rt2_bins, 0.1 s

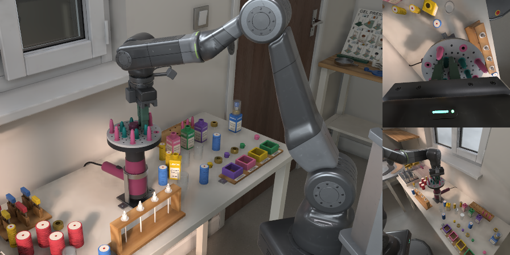R 425 402 249, 0 -1 -100, -98 -18 0, 11. Base. Camera -715 583 831, 85 -24 -46, -26 -96 2

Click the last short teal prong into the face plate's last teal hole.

0 128 128 128 129 128 128 195 128 128 128
